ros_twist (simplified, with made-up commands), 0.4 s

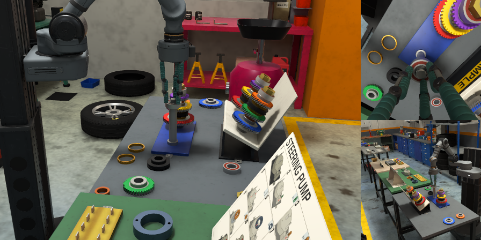R 443 -174 145, 1 0 -100, 45 89 0, 34. Base. Camera 217 -1430 583, 18 91 -38, 98 -19 2

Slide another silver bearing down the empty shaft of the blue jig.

twist: {linear: {x: 0.000, y: 0.001, z: -0.114}, angular: {x: 0.00, y: 0.00, z: 0.00}}
gripper: {position: 0.034}
cmd_vel: {linear: {x: 0.000, y: 0.000}, angular: {z: 0.000}}
